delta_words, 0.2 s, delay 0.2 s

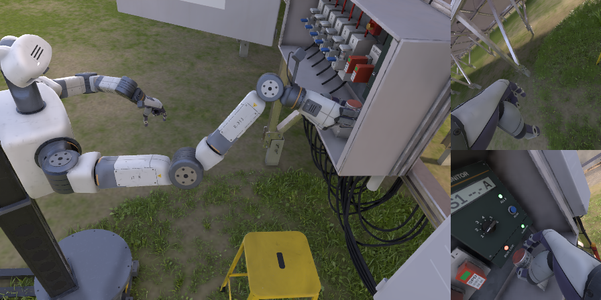R 363 442 674, 89 26 38, 39 0 -92, 34, tips 15 22 124, 24 71 125, 7 71 125, -10 41 58, -21 40 52. L -251 886 1145, 0 100 0, -84 0 -54, 49, tips 15 -3 125, 15 -90 125, 6 -44 75, -10 -40 66, -22 -39 59. Base. Camera 1796, 5 67 74, 100 -8 0

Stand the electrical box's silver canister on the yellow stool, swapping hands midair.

R left 43 up 35 near 10 tipaway 0 close 15t501517496i499490498m500492498r499503498l500502498 L left 11 up 24 near 4 tipaway 1 cw 4 close 19t500491500i500510500m500500499r500500499l501500500 B500500500
